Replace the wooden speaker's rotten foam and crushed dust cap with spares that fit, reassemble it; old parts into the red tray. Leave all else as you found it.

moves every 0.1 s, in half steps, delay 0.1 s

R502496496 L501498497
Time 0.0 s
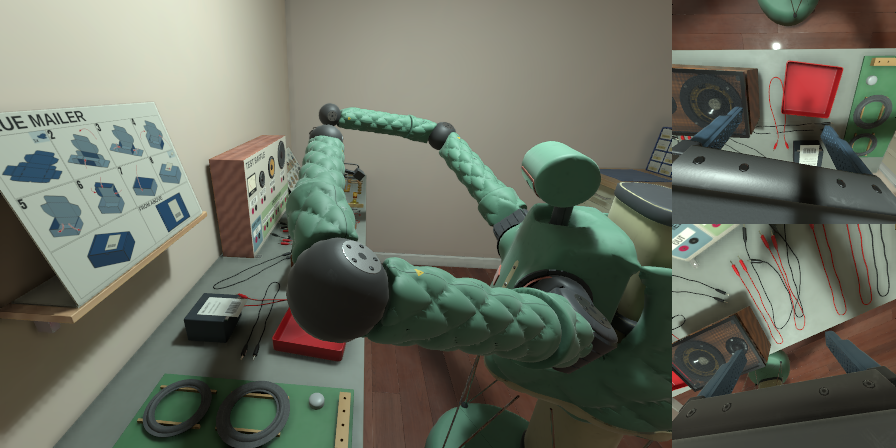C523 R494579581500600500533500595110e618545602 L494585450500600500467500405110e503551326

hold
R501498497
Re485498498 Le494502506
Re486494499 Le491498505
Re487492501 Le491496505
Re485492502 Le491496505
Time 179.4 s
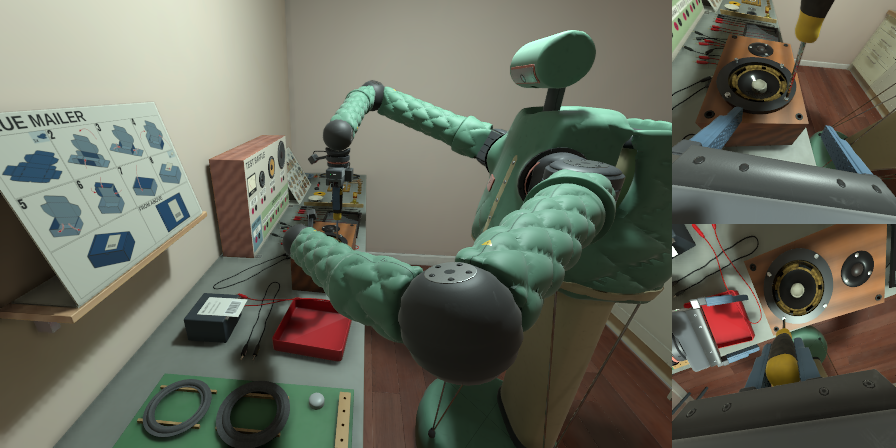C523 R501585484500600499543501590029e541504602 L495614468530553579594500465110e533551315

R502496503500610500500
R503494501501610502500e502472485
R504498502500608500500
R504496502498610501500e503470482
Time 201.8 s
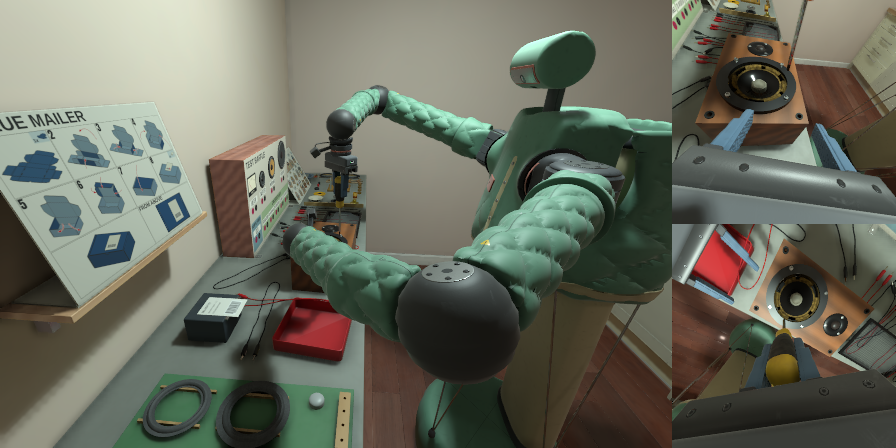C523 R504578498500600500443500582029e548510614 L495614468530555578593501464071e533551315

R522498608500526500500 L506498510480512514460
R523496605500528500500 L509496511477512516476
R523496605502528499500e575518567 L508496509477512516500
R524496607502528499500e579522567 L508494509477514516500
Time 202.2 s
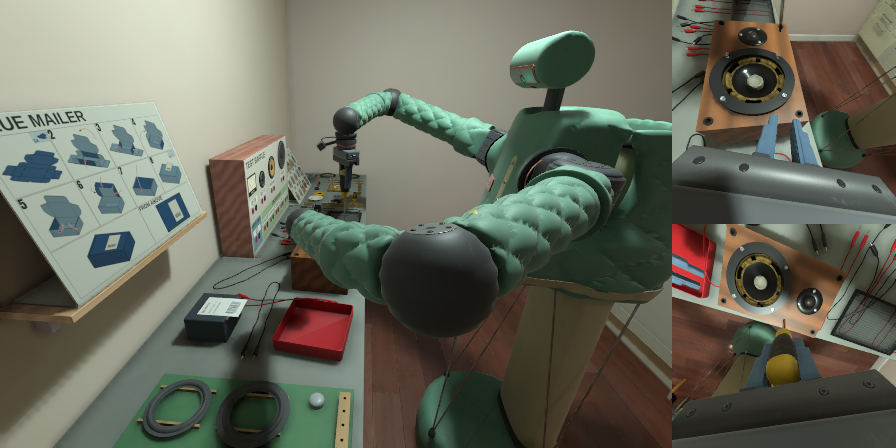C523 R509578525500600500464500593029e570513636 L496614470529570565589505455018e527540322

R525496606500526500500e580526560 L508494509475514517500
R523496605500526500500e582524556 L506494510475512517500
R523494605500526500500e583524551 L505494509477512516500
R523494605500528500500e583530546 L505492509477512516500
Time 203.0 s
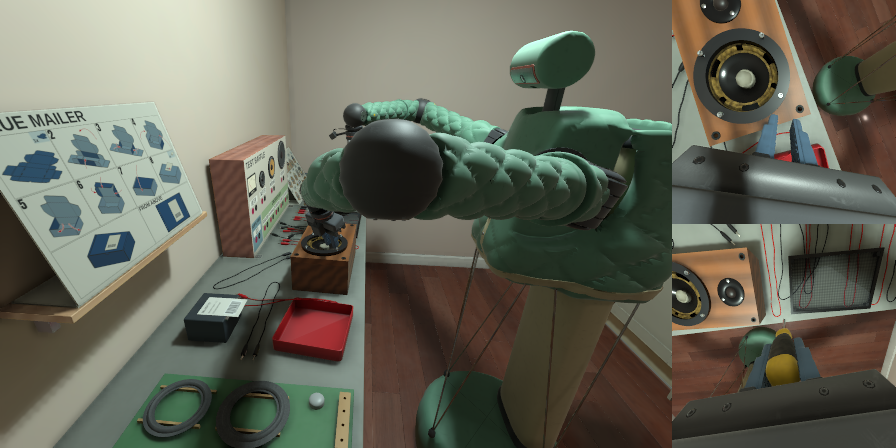C523 R519578569500600499502501600029e606523657 L498613475519593533577506437018e518520340

R522496601503528501500e572530523 L511506522478512518500
R522492601503526501500e570530519 L512506523477512516500
R523494602500526500500e570532517 L512508523477512516500
R522496601500526500500 L511508522479512515500
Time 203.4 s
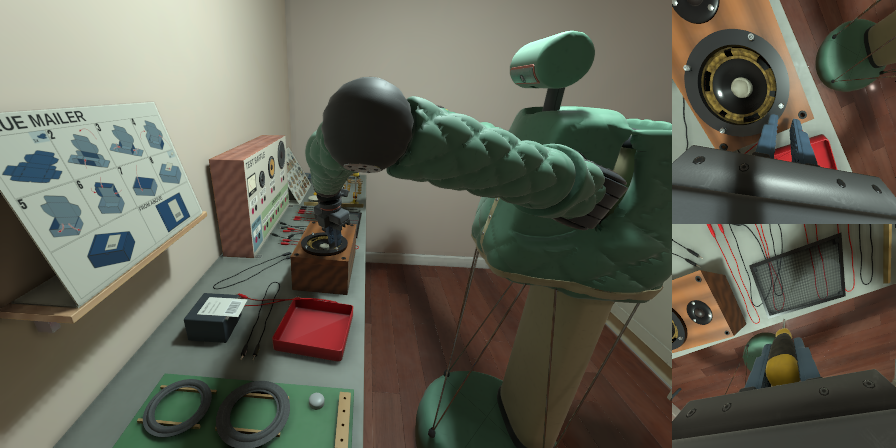C523 R523577593500600499522501597029e626531663 L500615480509598515570504429018e512509356

R521494599502526499500 L508506521480512514500
R521494594502526499500 L506504515484510512500
R520496581502522499500 L504502507491506508500
R515494554503516501500 L503498501
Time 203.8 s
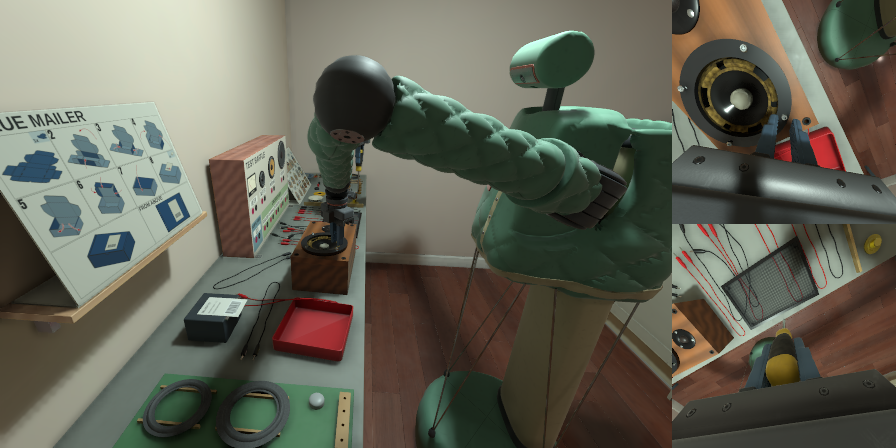C523 R528578617501600499543501590029e644540665 L501617485500600500564500423018e508501373

R507494528501510502500
R503494510
R501496502
hold
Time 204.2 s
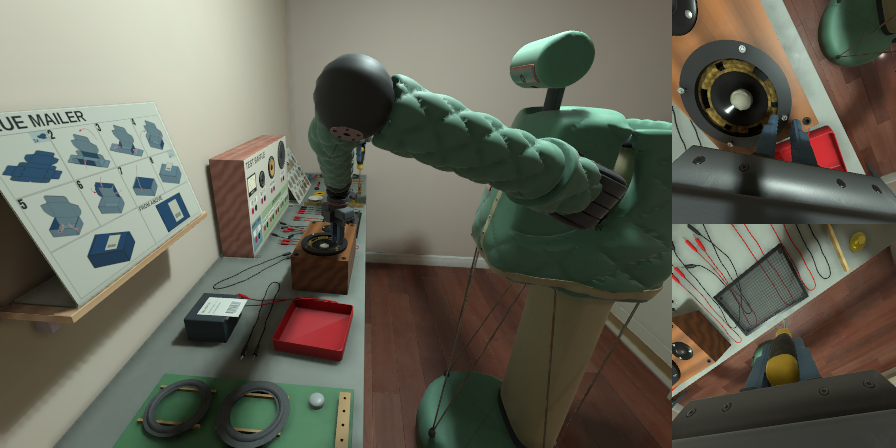C523 R529577621500600499547501588029e646541666 L501617485500600501564501423018e508501373

hold
R503496498
hold
R503494494 L502498496
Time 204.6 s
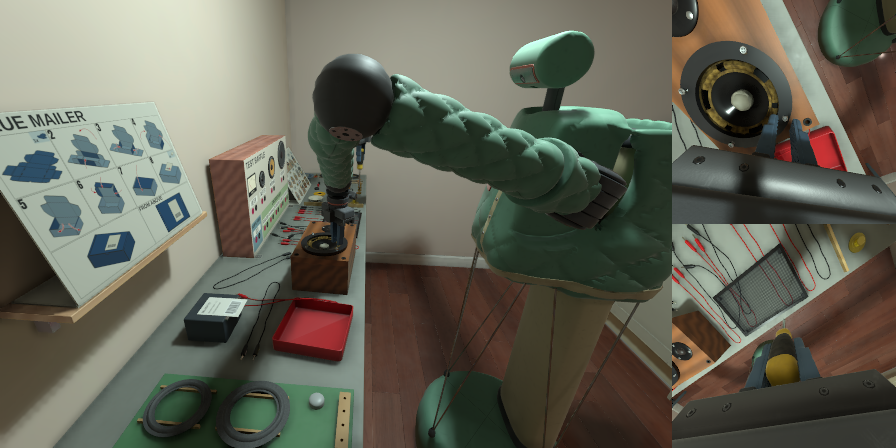C523 R529577621500600499547501588029e647541666 L502617485500600500564500423018e508501373

R502494492 L501498495
hold
hold
hold
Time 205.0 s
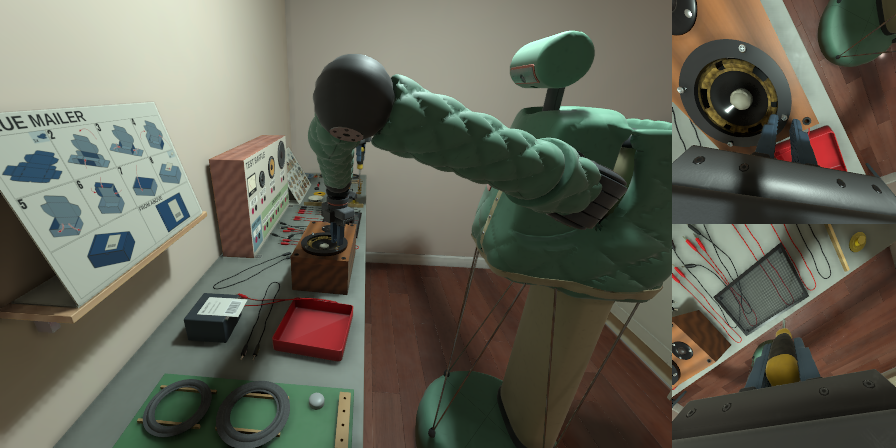C523 R529577621500600499547501588029e646541666 L501617485500600501564500423018e508501373

L503506498
L502516496
L502522496e490514518
L501520497e490514518
L501510497
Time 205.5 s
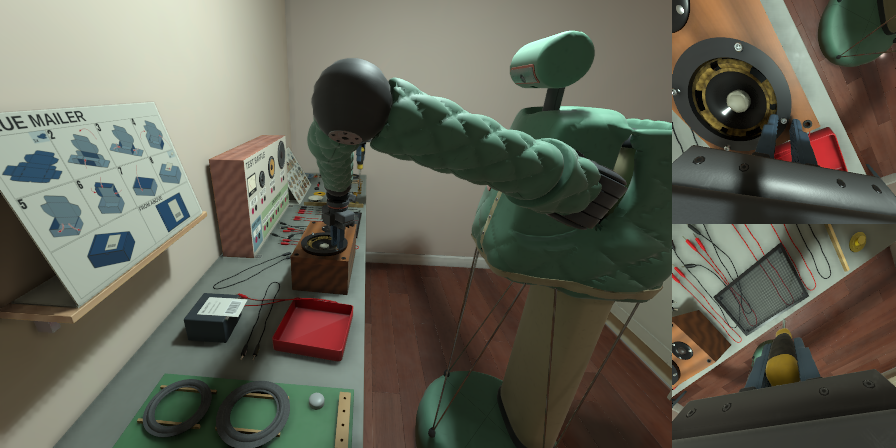C523 R529577621500600499547501588029e646541666 L502621485500600500564500423018e507503374

hold
hold
L502498496500500500482
hold
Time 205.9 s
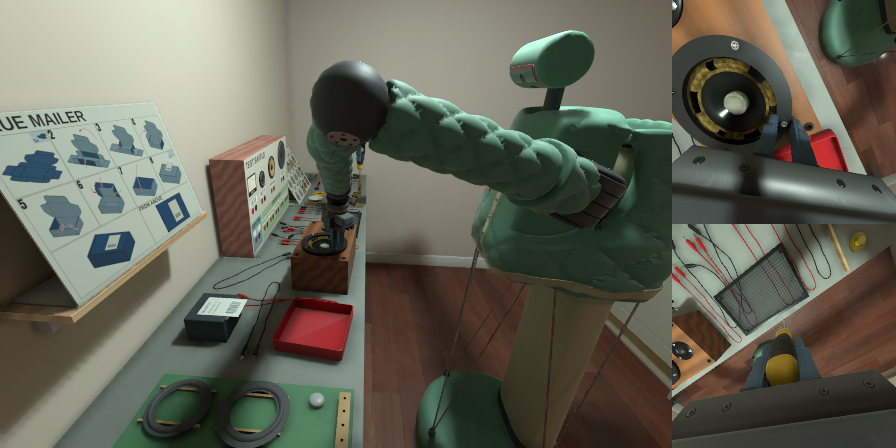C523 R529577621500600499547501588029e646541666 L502622485500600500564500423018e507503374

R501496497
hold
L502496499
L502492499
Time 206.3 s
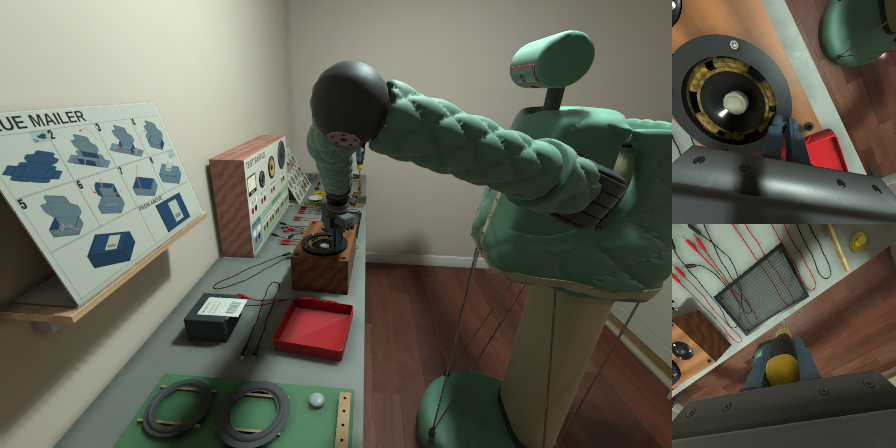C523 R529577621500600499547501588029e646541666 L502622484500600500564500423007e507503374

hold
hold
hold
L502484496
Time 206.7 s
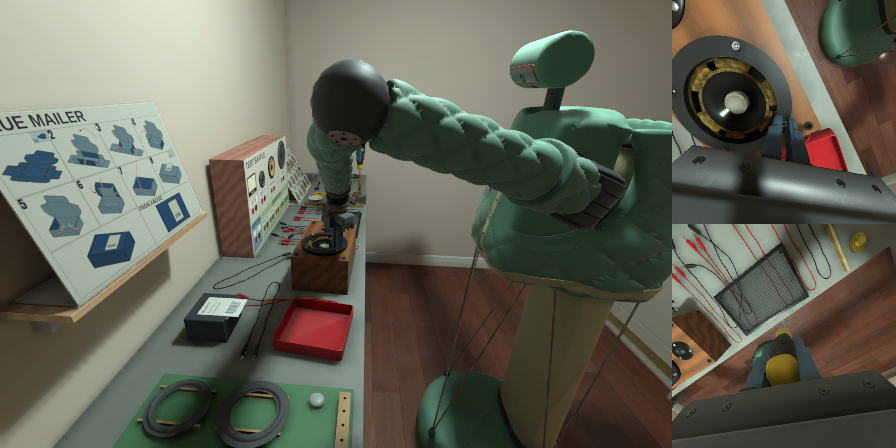C523 R529577621500600499547501588029e646541666 L502621485500600500564500423007e507503374

L501472495
L502462480
L503458459
L506472427e527490440
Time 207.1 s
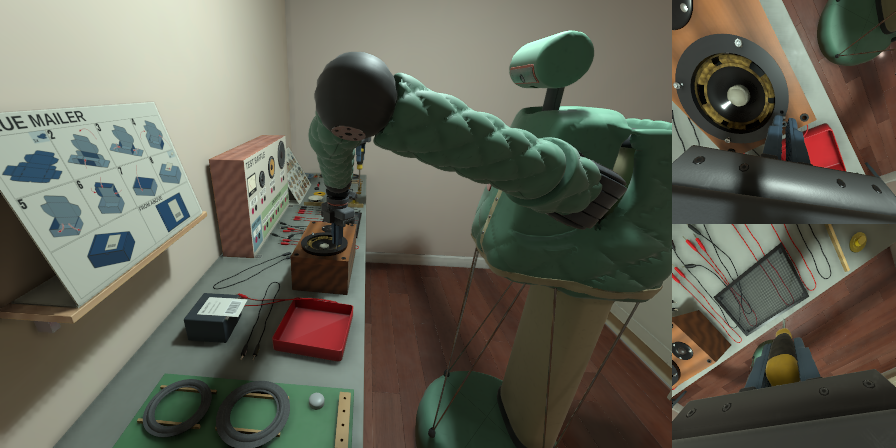C523 R529577621500600499547501588029e646541666 L501615482500600500564500423007e509501371

L506490401
L505498390
L504504389e541516408
L505508390e544514418
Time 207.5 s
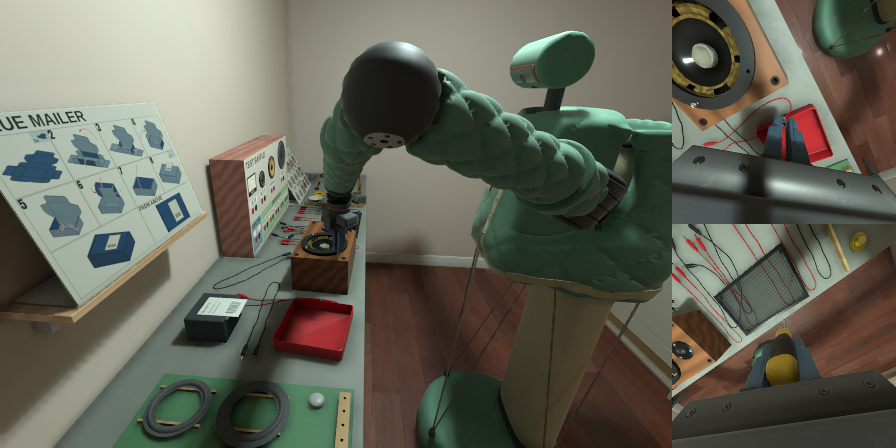C523 R529577620500600499547501588029e646541666 L502614457500600501564501423007e521501345

L508510395e547526414
L506518396e548572397
L506522396e555608384
L505528390e564620388
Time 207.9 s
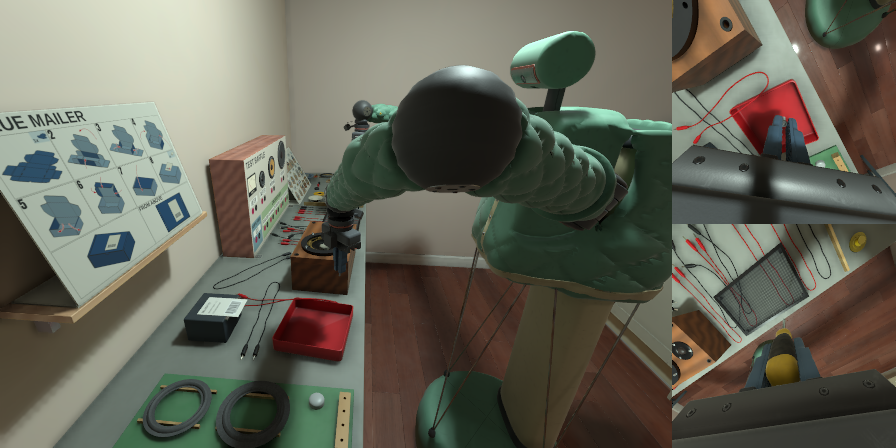C523 R529577621500600499547501588029e646541666 L503617438500600501564500423007e530508328

L505528390e570586407
L505528395e574568421
L506526396e578566431
L504526397
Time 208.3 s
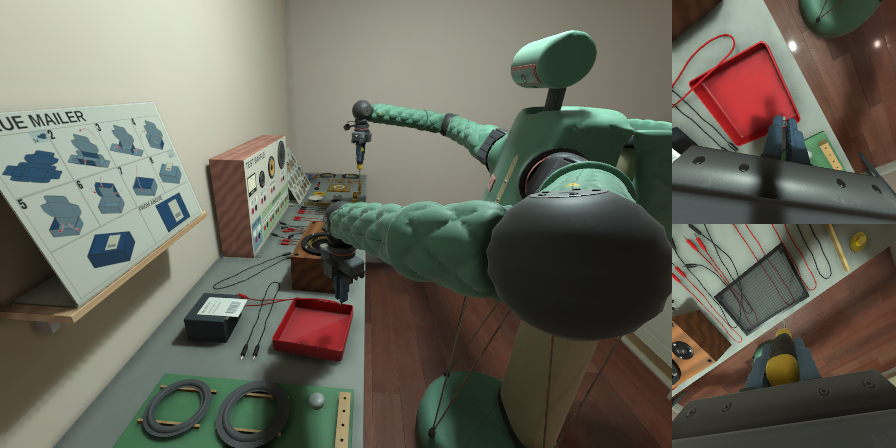C523 R529577620500600499547501588029e646541666 L504624411500600501564500423007e553532300

L503528396
L505528395
L505528395
L504530397
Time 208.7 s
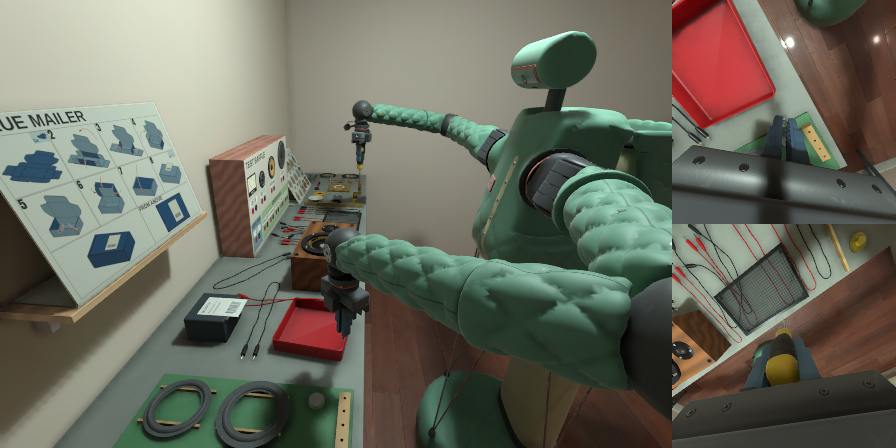C523 R529577620500600499547501588029e646541666 L505630388500600501564501423007e573542287

L505536402
L504552421
L504560449
L502552471
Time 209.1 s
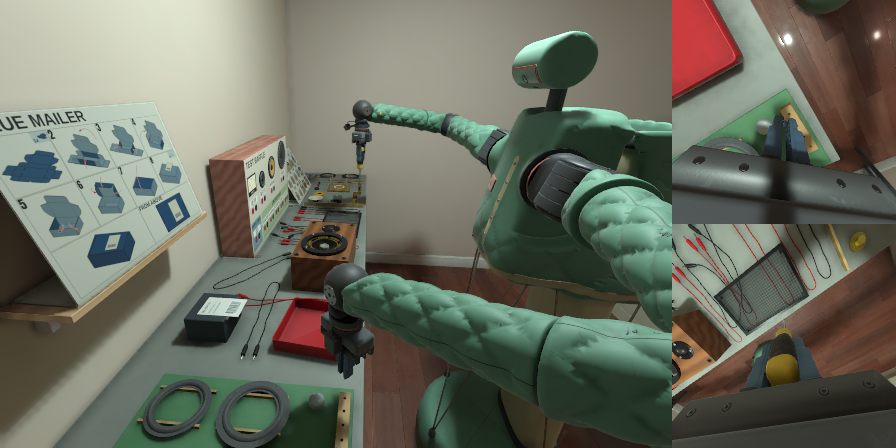C523 R529577620500600499547501588029e646541666 L505640372500600501564500423007e585547282

L500534488
L501514497
hold
hold
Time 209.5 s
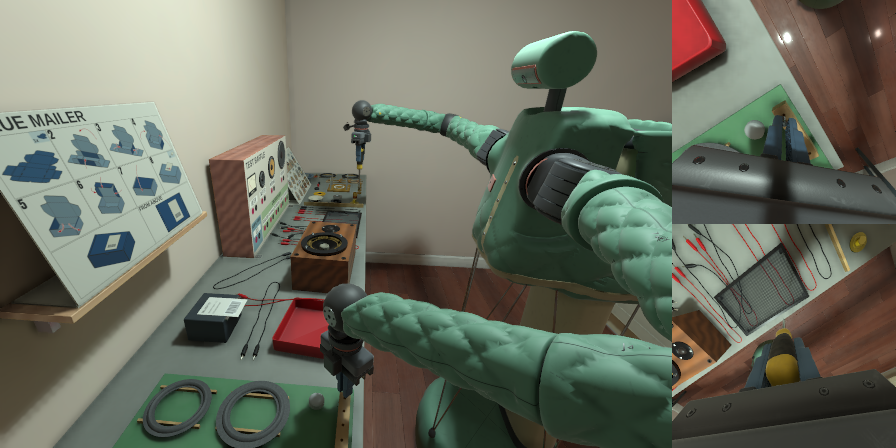C523 R529577620500600499547501588029e646541666 L505647370500600500564500423007e586549282

hold
L502498499
hold
hold
L501498502
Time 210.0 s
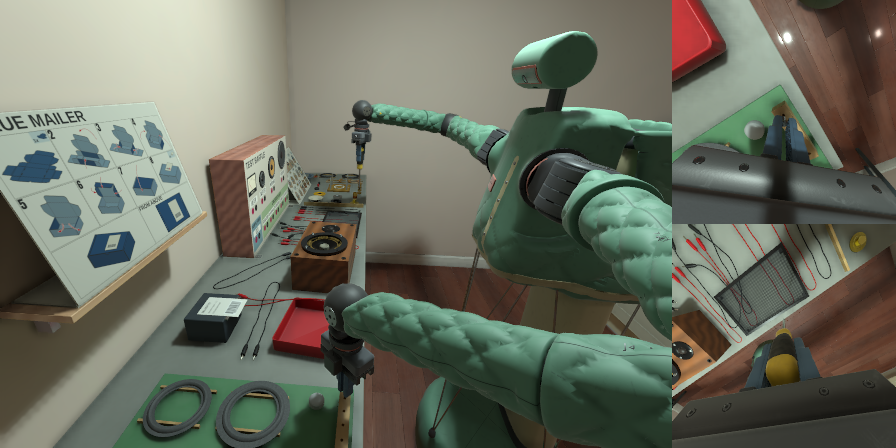C523 R529577620500600499547501588029e646541666 L505647370500600500564500423007e586549282

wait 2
L502498499
hold
L502500499
L503502501
L503504501
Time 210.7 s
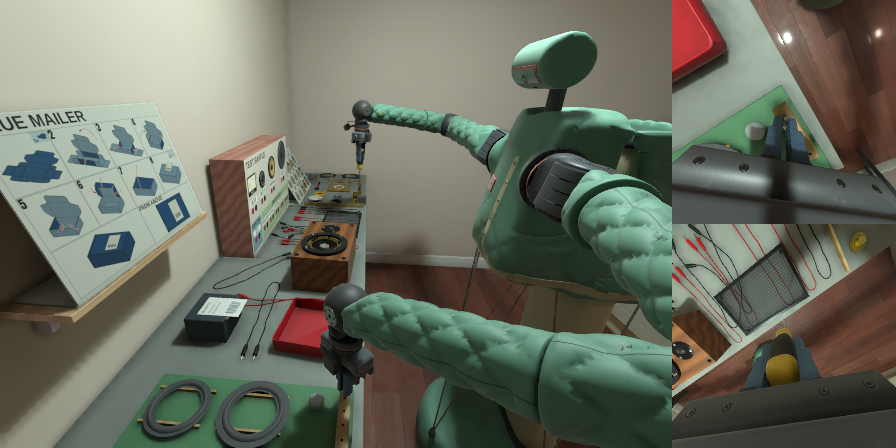C523 R529577620500600499547501588029e646541666 L505647370500600500564500423007e585549282

L502506499
L502508499
L502510499
L502510499
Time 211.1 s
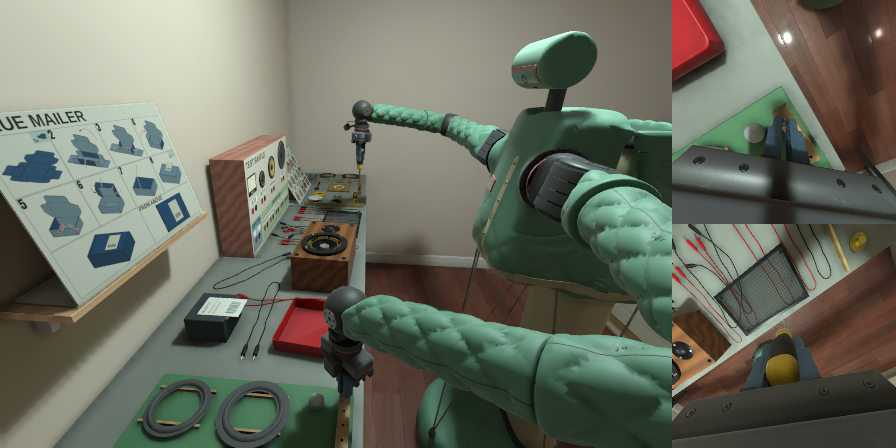C523 R529577620500600499547501588029e646541666 L505649370500600500564500423007e585549282

Re488496500 L502508499e487508505
L502508499e489508504
Le489502504
L502500499500500500510
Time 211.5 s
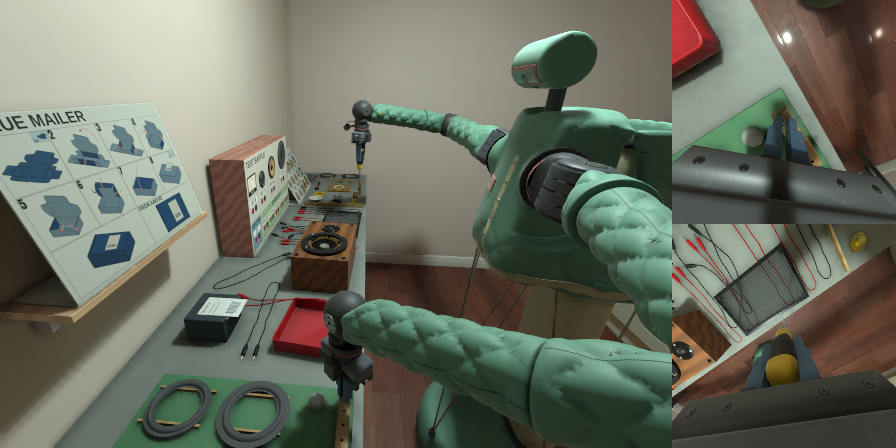C523 R529577620500600499547501588029e646541666 L505652370500600500564500423007e584550283

hold
hold
hold
hold
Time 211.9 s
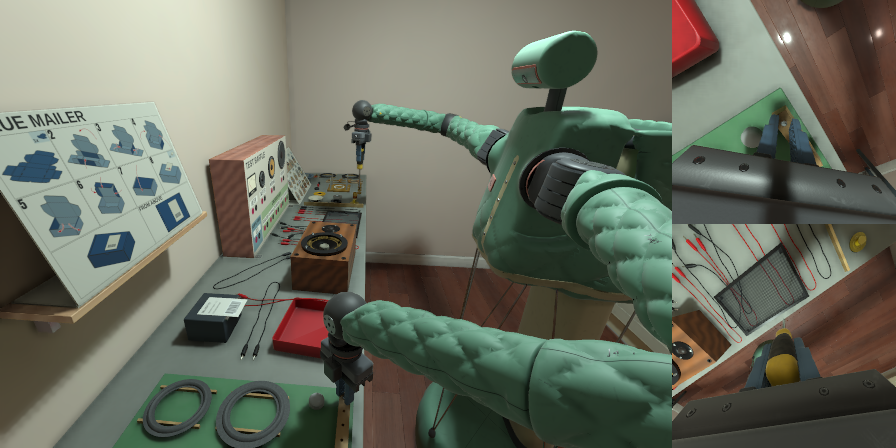C523 R529577620500600499547501588029e646541666 L505652370500600500564500423017e584550283

hold
L503484501
L501468502
L499444510
L495428524
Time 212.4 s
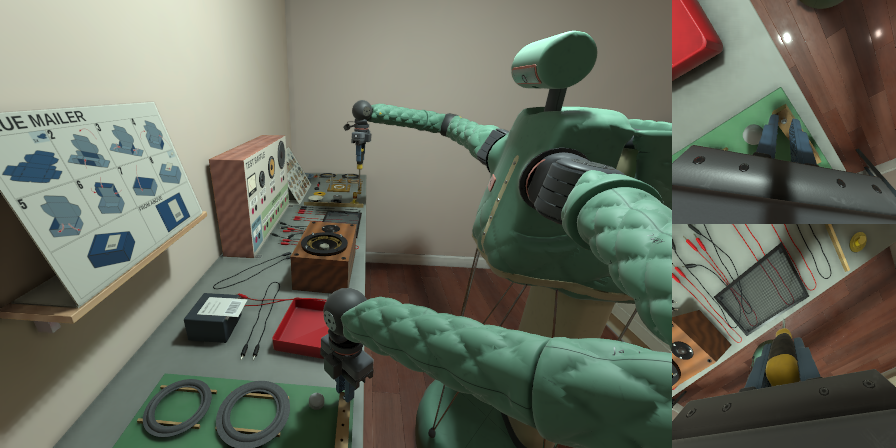C523 R529577620500600499547501588029e646541666 L505647370500600500564500423017e586549282

L488434554
L481456586
L474466601
L475468603e391476555
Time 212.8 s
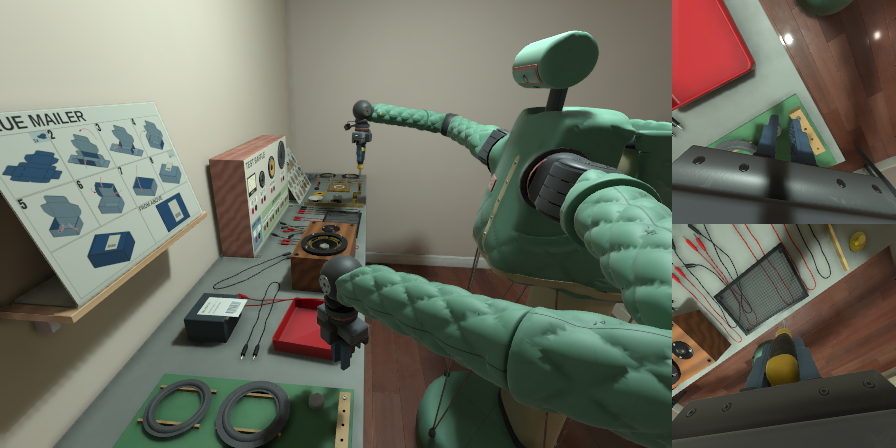C523 R529577620500600499547501588029e646541666 L502636382500600500564500423017e577547286

Re493490500 L477466602e394468560
L479466601
L477466602
L477470602
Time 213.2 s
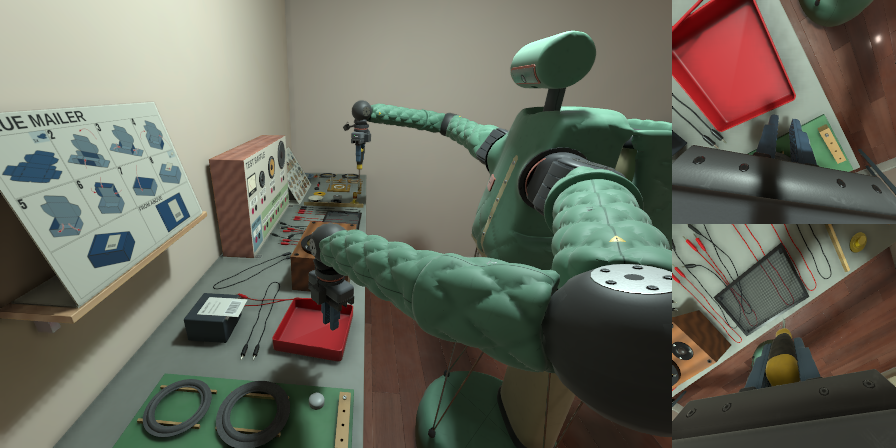C523 R529577620500600499547501588029e646541666 L496628407500600500564500423017e550540301

L477470602e405476579
L476470598
L476468598
L476468600
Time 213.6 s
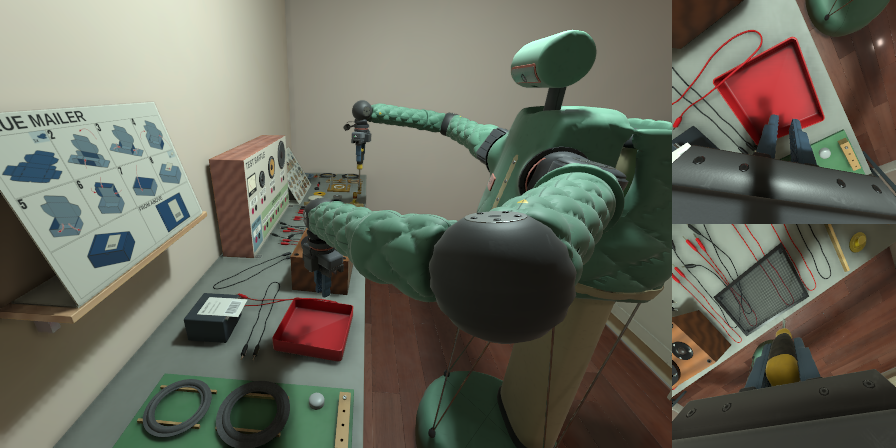C523 R529577621500600499547501588029e646540666 L491623427500600500564500423017e536536313

L477472602e423482594
L476476600e428482598
L475482603e429490605
L474488601e436498600
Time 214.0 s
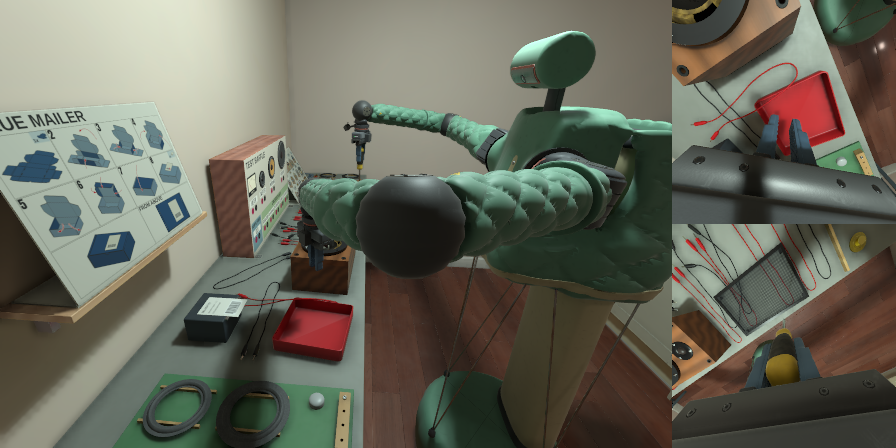C523 R529577621500600499547501588029e646541665 L485617450501600500564500423017e520532332

L477496602501500502500e441502605
L477502599e447504603
L477500595
L480500584
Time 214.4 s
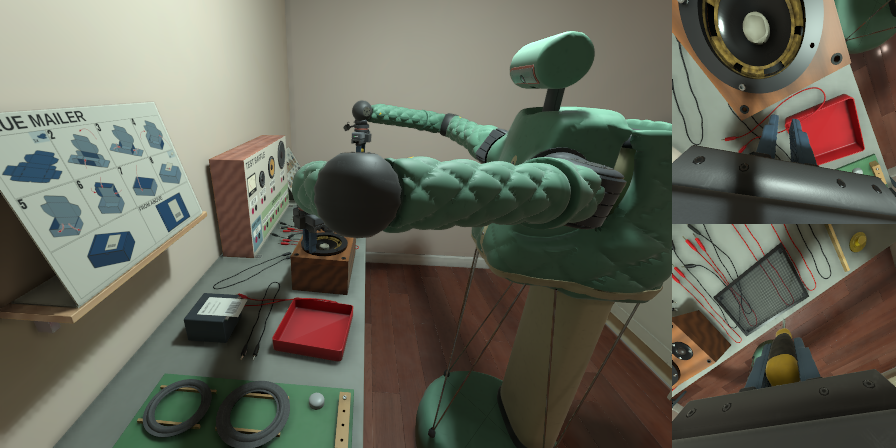C523 R529577621500600499547501588029e646541666 L479616473500600500564500423017e508531354

L486500559
L493498535
L496498514
hold
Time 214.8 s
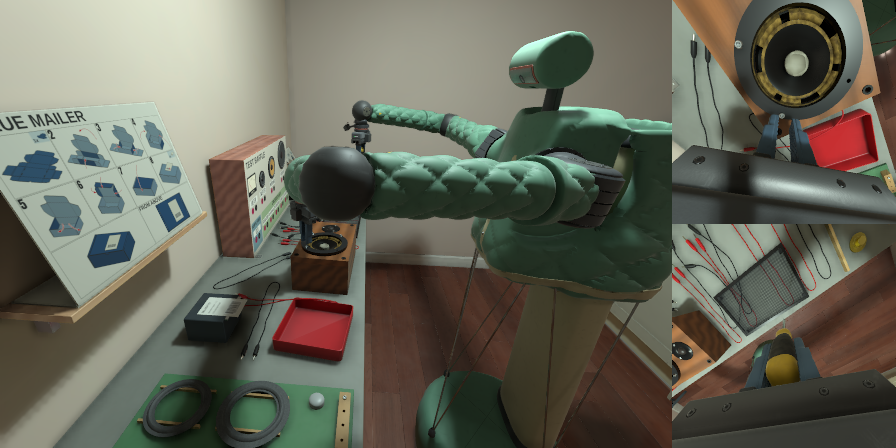C523 R529577621500600499547501588029e646541665 L476617488500600500564500423017e502532367

hold
hold
hold
hold
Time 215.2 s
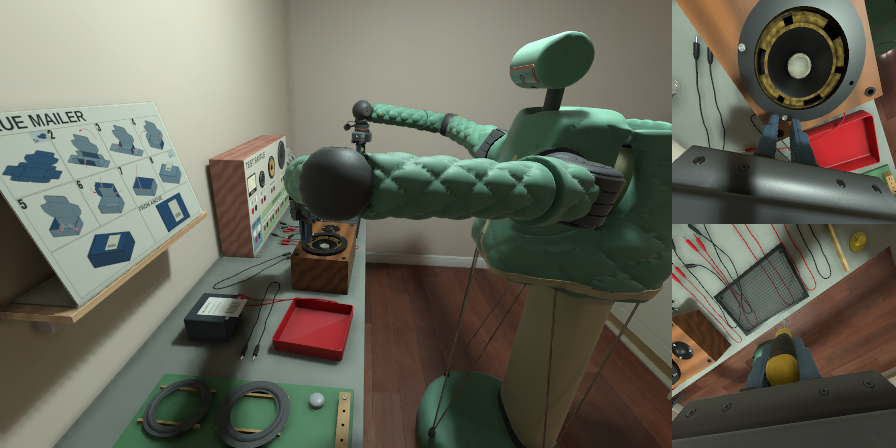C523 R529577621500600499547501588029e646541666 L475617489500600500564500423017e502532368

L502496496
L504496495
hold
hold
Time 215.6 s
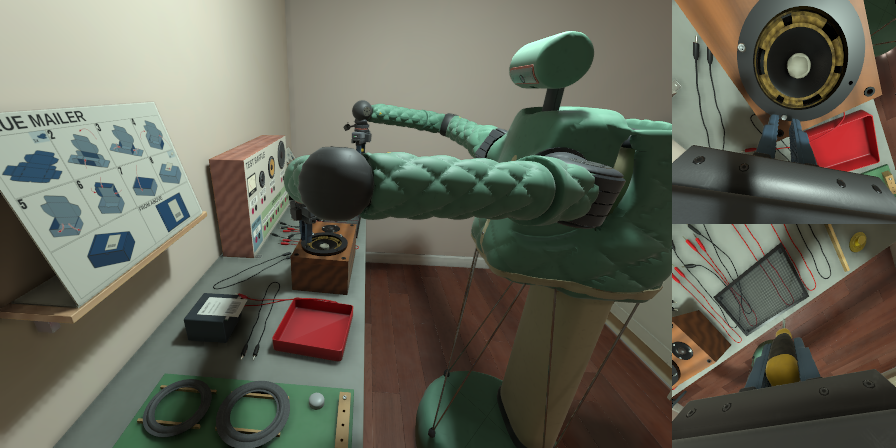C523 R529577621500600499547501588029e646541666 L476617488500600500564500423017e502532367

hold
L502508499
L501516497
L501520497
L501518497
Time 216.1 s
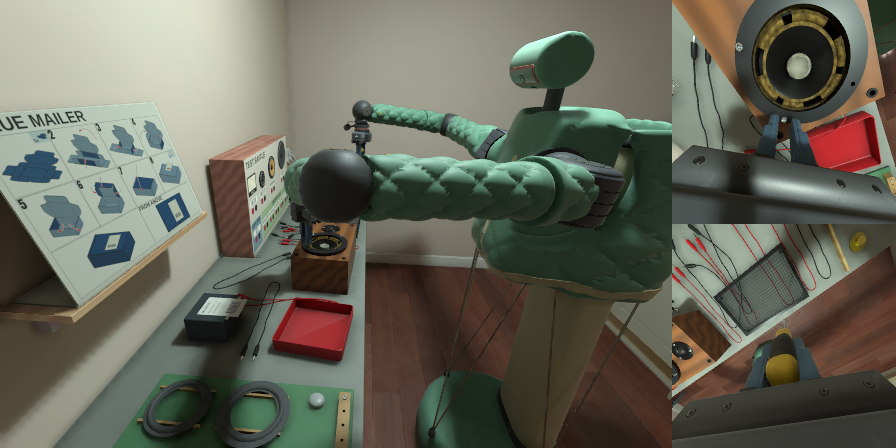C523 R529577621500600499547501588029e646541666 L476619488500600500564500423017e502533368

hold
L502500496
L503498498500500500483
hold
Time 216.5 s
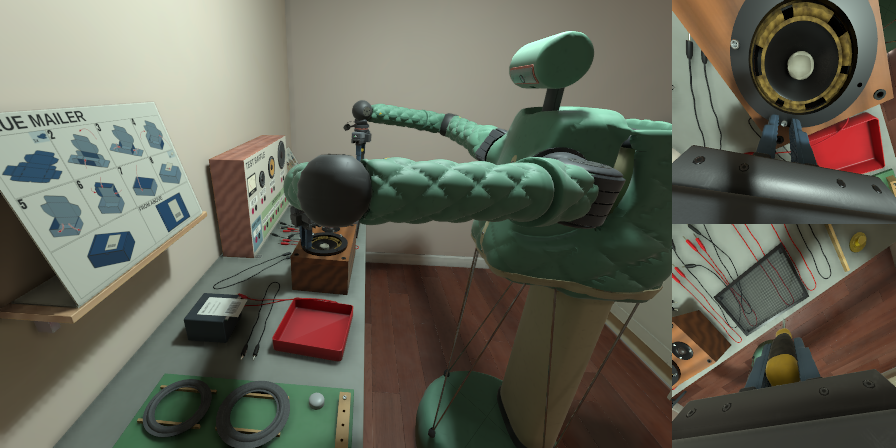C523 R529577621500600499547501588029e646541666 L476622488500600500564500423017e502534368

hold
L501496497
hold
L501494497
L501492497
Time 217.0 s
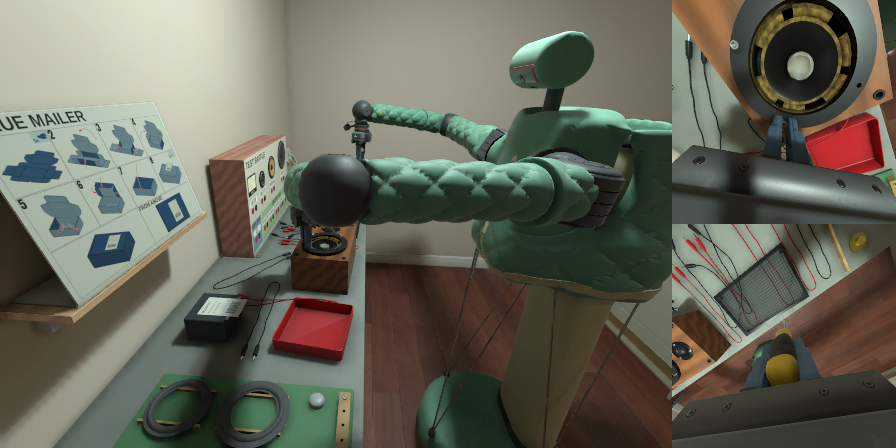C523 R529577621500600499547501588029e646541666 L476622488500600500564500423007e502534368

hold
hold
hold
L501484497
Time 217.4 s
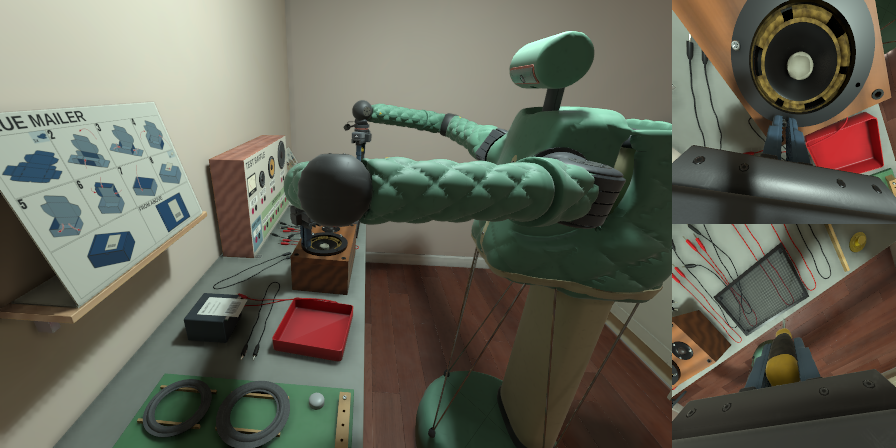C523 R529577621500600499547501588029e646541666 L476621488500600500564500423007e502534368

L503472494
L508460479e506480490
L512458458e513478471
L518470429e523490445
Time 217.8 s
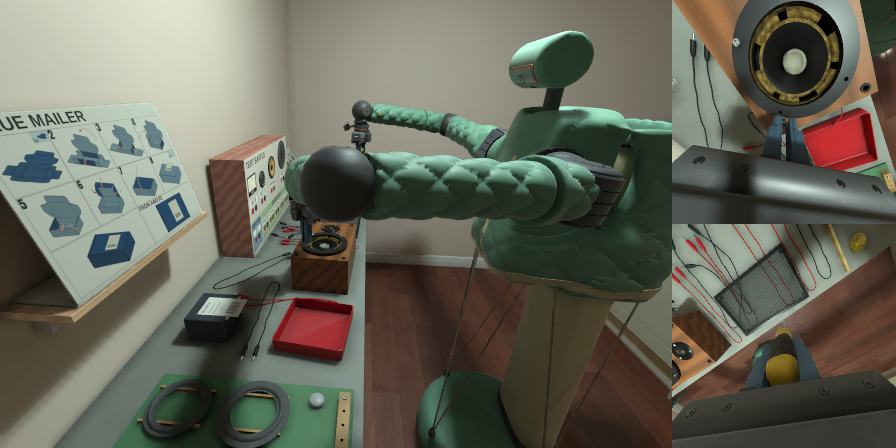C523 R529577621500600499547501588029e646540666 L476615485500600500564500423007e503531366

L524490402e534502420
L525498390e540510414
L526502391e544510413
L526506394e548510416
